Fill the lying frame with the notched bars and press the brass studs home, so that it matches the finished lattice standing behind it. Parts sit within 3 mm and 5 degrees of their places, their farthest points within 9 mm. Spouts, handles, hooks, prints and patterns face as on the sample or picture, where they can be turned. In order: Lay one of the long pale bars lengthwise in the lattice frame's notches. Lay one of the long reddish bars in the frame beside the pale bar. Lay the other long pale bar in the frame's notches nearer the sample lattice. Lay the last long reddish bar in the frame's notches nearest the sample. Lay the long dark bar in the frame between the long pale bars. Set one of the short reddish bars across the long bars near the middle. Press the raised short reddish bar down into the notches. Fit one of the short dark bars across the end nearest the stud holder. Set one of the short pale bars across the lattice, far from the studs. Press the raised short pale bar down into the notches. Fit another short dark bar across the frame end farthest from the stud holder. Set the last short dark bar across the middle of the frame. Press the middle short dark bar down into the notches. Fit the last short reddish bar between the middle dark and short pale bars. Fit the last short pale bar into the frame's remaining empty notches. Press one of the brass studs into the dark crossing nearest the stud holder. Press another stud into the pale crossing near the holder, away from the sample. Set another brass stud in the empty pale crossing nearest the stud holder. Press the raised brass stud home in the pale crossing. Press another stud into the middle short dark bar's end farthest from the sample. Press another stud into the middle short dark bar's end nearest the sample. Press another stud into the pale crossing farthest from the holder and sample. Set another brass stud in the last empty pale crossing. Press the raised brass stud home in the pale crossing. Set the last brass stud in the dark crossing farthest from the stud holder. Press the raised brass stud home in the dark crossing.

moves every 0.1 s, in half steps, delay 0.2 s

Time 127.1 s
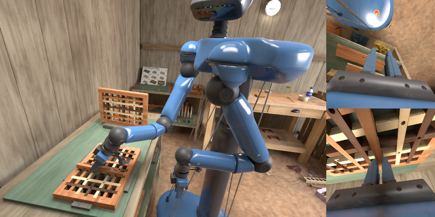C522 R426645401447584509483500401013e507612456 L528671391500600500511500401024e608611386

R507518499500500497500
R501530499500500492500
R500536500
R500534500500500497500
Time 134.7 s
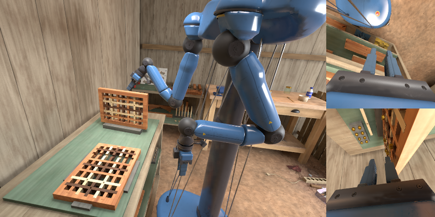C522 R442586536443582505485496401024e526592505 L528636391500600500511500401024e608576387

R499602521501498496500
R496604516501500496500
R494606511501500496500
R494606508503500494500
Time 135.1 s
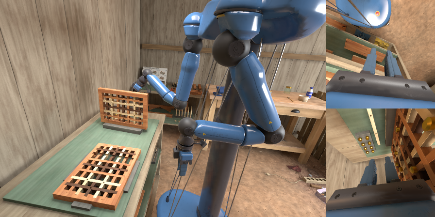C522 R442608545446584505487497401024e534593502 L528636391500600500511500401024e608576387

R494602506503498494500
R494594503
R496572501501500499500
R499548501503500497500
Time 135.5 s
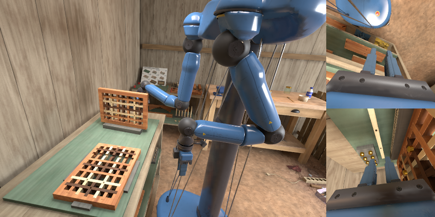C522 R441631547449586505487498401024e536593500 L528636391500600500511500401024e608576387

R500524500
hold
R500500500
hold
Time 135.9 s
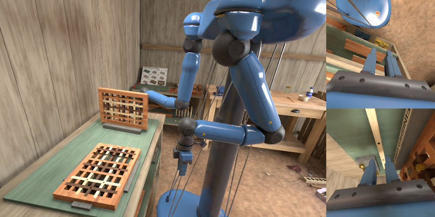C522 R440642547450587506487500401024e536593500 L528636391500600500511500401024e608576387

R500500500
R493508499
R489518497
R490524499
R496526499
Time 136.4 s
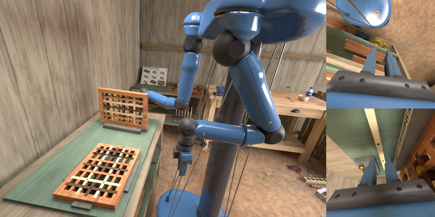C522 R439644547450587506487500401024e536593500 L528636391500600500511500401024e608576387

R499526499
R500524500
R500524500
R500522500
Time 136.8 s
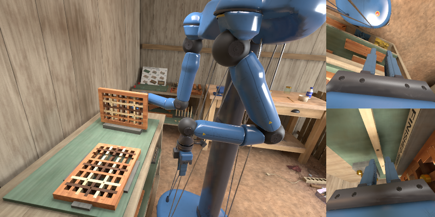C522 R438650547450587506487500401024e535593501 L528636391500600500511500401024e608576387

R500514500
hold
hold
R500500500500500500476
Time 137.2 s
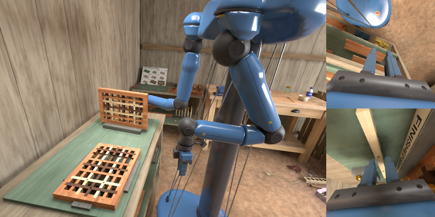C522 R438654547450587506487500401024e534593501 L528636391500600500511500401024e608576387

hold
hold
hold
hold
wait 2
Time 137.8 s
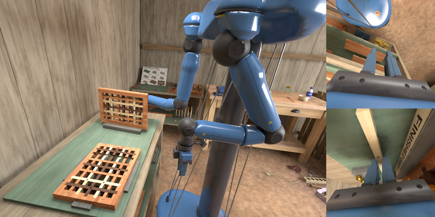C522 R438654547450587506487500401013e534593501 L528636391500600500511500401024e608576387

hold
R500482500
R500462500
R501440501500500503500
R501424501
R501406501501500504500
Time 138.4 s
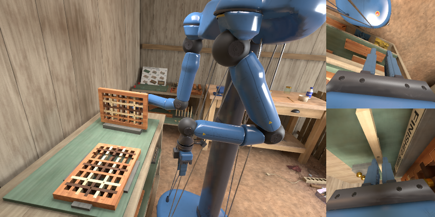C522 R438650547450587506487500401013e535593501 L528636391500600500511500401024e608576387

R503396503503500506500
R503392500501500504500
R501392496501500504500
R500392489501500504500
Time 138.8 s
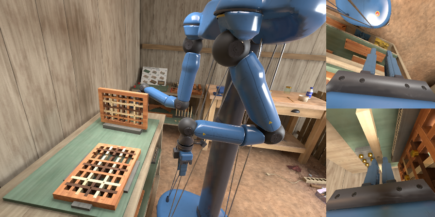C522 R439630547447585507487501401013e536593500 L528636391500600500511500401024e608576387

R500392483501500504500
R499396476504500504500
R496398467504500504500
R494400458504500504500
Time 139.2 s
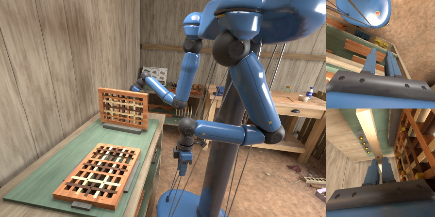C522 R439606545445583509487502401013e532593502 L528636391500600500511500401024e608576387

R493404448504498504500 L500500500
R492416435503498503500
R490428425501500504500
R492448412501500504500
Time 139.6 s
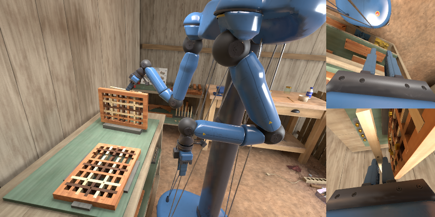C522 R438584536442581512487505401013e525592504 L528636391500600500511500401024e608576386

R493470402
R496500397
R497526398
R500548404497502500500
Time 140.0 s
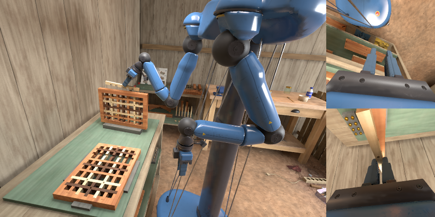C522 R437573517440579513487506401013e518590501 L528636391500600500511500401024e608576386

R503558409496502499500
R504564414494500497500
R504566417496500496500
R504570417497500497500
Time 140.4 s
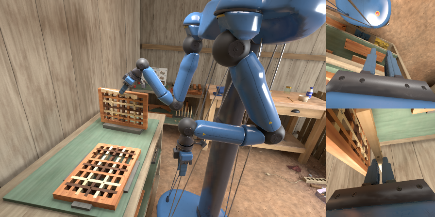C522 R437582496441580513485505401013e526592495 L528636391500600500511500401024e608576386

R506572418497500497500
R507572419496500496500
R507572419496500496500
R506574421497500494500
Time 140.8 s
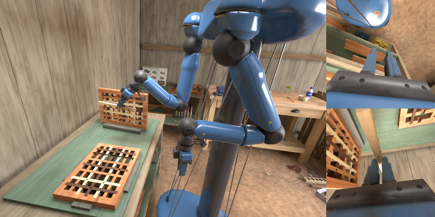C522 R438597477443581512485503401013e534593493 L528636391500600500511500401024e608576386

R507576422
R506574424497498497500
R506574424496500496500
R506576424496500496500
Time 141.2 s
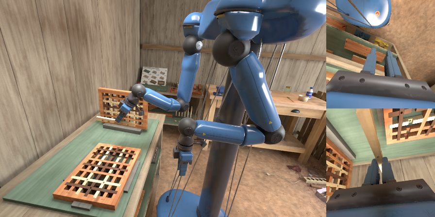C522 R439614460446584511484503401013e535593492 L528636391500600500511500401024e608576386

R506576424496500496500
R504574428496500496500
R504568436
R504552451497500497500
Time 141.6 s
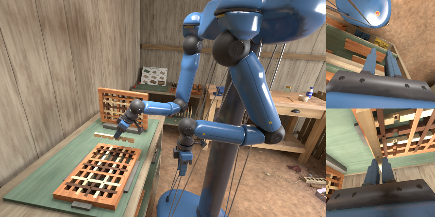C522 R440631443449585509484501401013e532592488 L528636391500600500511500401024e608576386

R503534469
R501516484
R501504496
hold
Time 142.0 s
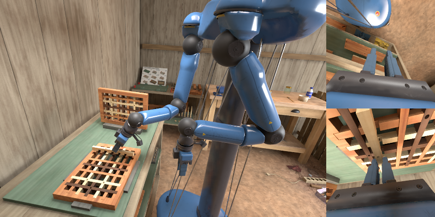C522 R441643432450586508484500401013e528591483 L528636391500600500511500401024e608576386

hold
hold
hold
R497500500501500501500
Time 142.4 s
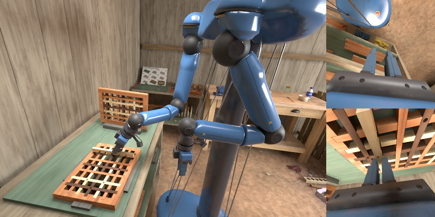C522 R441643432450586508484500401013e528591483 L528636391500600500511500401024e608576386

R494502500501500504500
R494504500501500507500
R497506500
R497508500
R500510500501500501500
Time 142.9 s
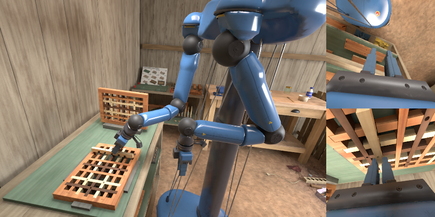C522 R441644431448585509484500401013e528591483 L528636391500600500511500401024e608576386

R507510499
R511510497500500500500
R507518499499500496500
R500528500497500492500
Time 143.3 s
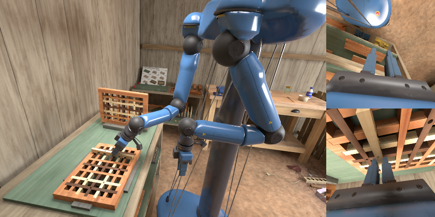C522 R441646431447584509484501401013e528591483 L528636391500600500511500401024e608576386

R499534501499500493500
R500532500
R500522500
hold
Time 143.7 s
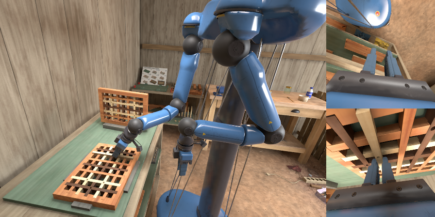C522 R441651431450586508484500401013e527591482 L528636391500600500511500401024e608576386

hold
hold
R500508500500500497511
R500502500
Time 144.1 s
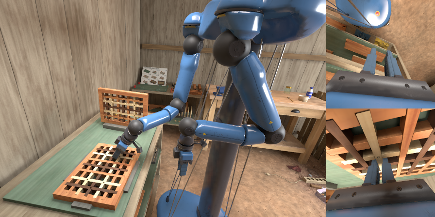C522 R441652431450586509484500401013e527591482 L528636391500600500511500401024e608576386

R500500500
hold
hold
R501496501
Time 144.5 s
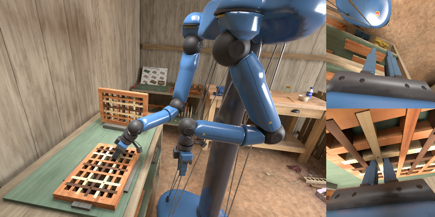C522 R441652431450586509484501401024e527591482 L528636391500600500511500401024e608576386

R501482501
R500466503
R499442516499500501500
R499426530
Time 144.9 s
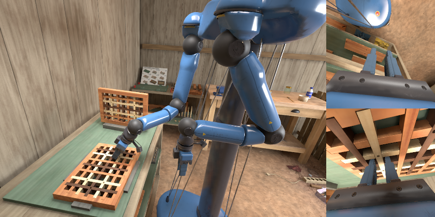C522 R441650431450586508484501401024e527591482 L528636391500600500511500401024e608576386

R499418549499502504500
R497418565
R497422571500500503500
R494426574500500503500
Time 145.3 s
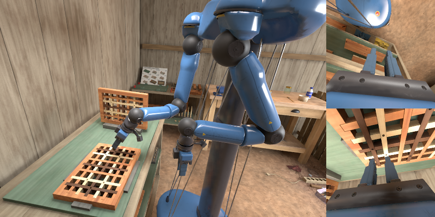C522 R441635438449586508484499401024e530592486 L528636391500600500511500401024e608576386

R493430578500500503500
R493432581
R494434582500502503500
R493434583
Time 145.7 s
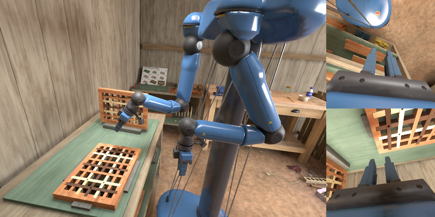C522 R440619454447585507484498401024e534593492 L528636391500600500511500401024e608576387

R494438585500500503500
R493440586500500503500
R494440588500502503500
R496440586500502503500
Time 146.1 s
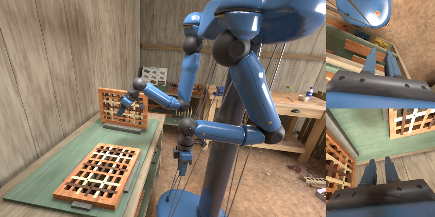C522 R439604472446584506484497401024e536593494 L528636391500600500511500401024e608576387

R496440586500500503500
R496440586500500503500
R497442588500502503500
R498446589
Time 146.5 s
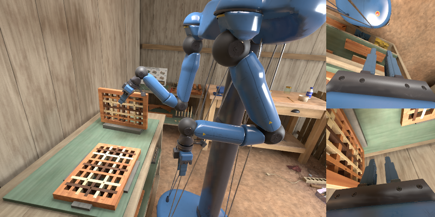C522 R438591491444583505484496401024e532593495 L528636391500600500511500401024e608576386

R498454595499502501500
R498466598
R498488600499500496500
R498512598499500493500
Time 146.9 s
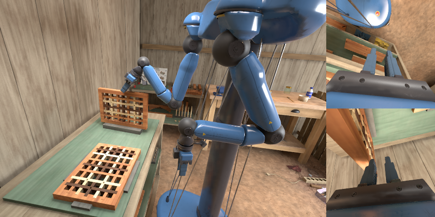C522 R437579511443582505484494402024e523591500 L528636391500600500511500401024e608576387

R498540592499500490500
R497560582499500487500
R493576569500500486500
R490586561500500486500
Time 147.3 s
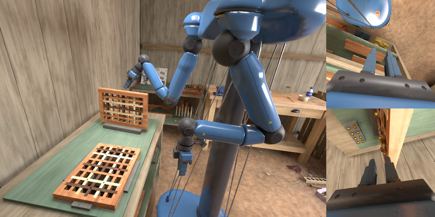C522 R437581533447585503484493402024e518590507 L528636391500600500511500401024e608576387

R489592551500500483500
R484596544501500482500
R482598538501500482500
R480598534501500482500
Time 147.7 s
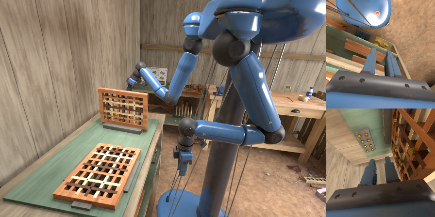C522 R435600547457590502484494402024e518589511 L528636391500600500511500401024e608576386

R479598530501498482500
R477598525501498482500
R477594523503500483500
R479586521501500484500
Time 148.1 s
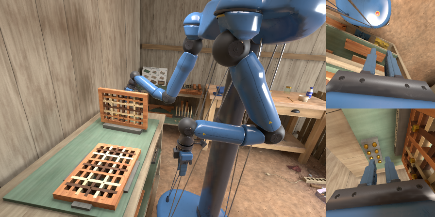C522 R431621555470595502484497401024e514587514 L528636391500600500511500401024e608576386

R483566517501500487500
R487544510501500493500
R494522503
R500506500501500499500
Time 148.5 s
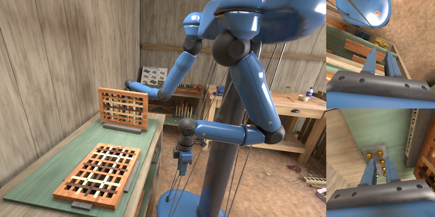C522 R427640560482598502484499401024e506583518 L528636391500600500511500401024e608576386

hold
hold
R492508497
R487518496500498500500
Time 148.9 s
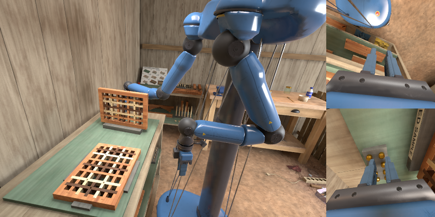C522 R426642561483599502484500401024e505583518 L528636391500600500511500401024e608576386

R490524499
R496528499
R499528499
R501526499
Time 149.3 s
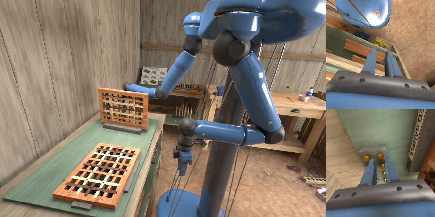C522 R424646560483599502485500401024e503582519 L528636391500600500511500401024e608576386

R500516500
R500504500
hold
R500500500500500500476
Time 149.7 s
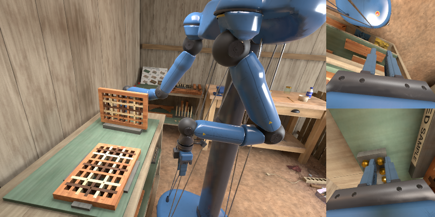C522 R424651560483599502485500401024e502581519 L528636391500600500511500401024e608576386

hold
hold
hold
hold
hold
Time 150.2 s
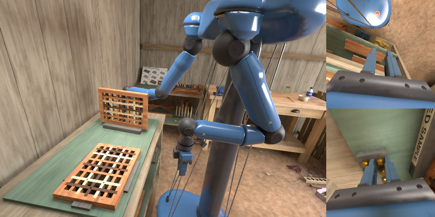C522 R424651560483599502485500401018e502581519 L528636391500600500511500401024e608576386

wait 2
R501482499
R501462499501500501500
R500444500500500506500
R503430497501500510500
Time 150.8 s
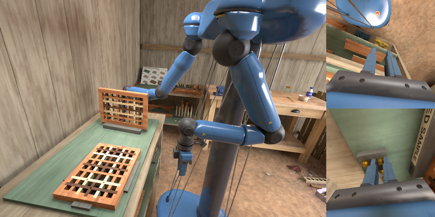C522 R424650560483599502485500401016e503582519 L528636391500600500511500401024e608576386

R508412492501500516500
R517400483501500521500
R523396477501498521500
R524396473501498521500
